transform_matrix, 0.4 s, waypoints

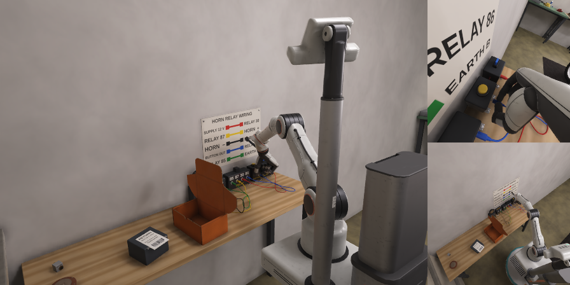R 779 -310 38, 23 24 -94, 6 -97 -24, 0, tips 24 54 155, 26 78 157, 9 64 88, -14 61 79, -31 59 71. Base. Camera -524 767 761, 83 -48 -28, -52 -85 -5
matrix: 0.972 0.057 0.230 0.779 -0.001 -0.970 0.245 -0.310 0.237 -0.238 -0.942 0.038; gripper: 0.000; thumb: 0.024 0.054 0.155; index: 0.026 0.078 0.157; middle: 0.009 0.064 0.088; ring: -0.014 0.061 0.079; little: -0.031 0.059 0.071
base: 0.000 0.000 0.000

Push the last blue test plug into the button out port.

matrix: 0.971 0.058 0.231 0.783 -0.001 -0.970 0.244 -0.310 0.238 -0.237 -0.942 0.038; thumb: 0.030 0.083 0.137; index: 0.033 0.049 0.137; ring: -0.015 0.061 0.078; little: -0.031 0.059 0.072
